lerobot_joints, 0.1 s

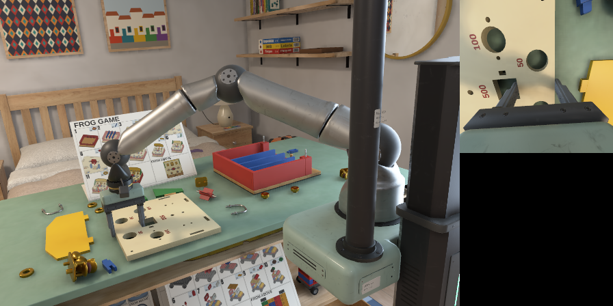R joints -33 62 36 70 -37 59 -108, 442 512 18, 0 0 -100, -1 100 0, 72. Torso joints 502. Base. Camera -510 645 502, 86 -43 -29, -46 -88 -7
{"j1.pos": -32.5, "j2.pos": 62.5, "j3.pos": 36.2, "j4.pos": 69.9, "j5.pos": -37.4, "j6.pos": 58.9, "j7.pos": -108.2, "grip.pos": 65, "t1.pos": 501.9, "forward.pos": 0.0, "left.pos": 0.0, "turn_left.pos": 0.0}

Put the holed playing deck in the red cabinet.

{"j1.pos": -30.7, "j2.pos": 58.4, "j3.pos": 36.4, "j4.pos": 72.1, "j5.pos": -35.6, "j6.pos": 60.7, "j7.pos": -105.6, "grip.pos": 54, "t1.pos": 502.2, "forward.pos": 0.0, "left.pos": 0.1, "turn_left.pos": 0.0}
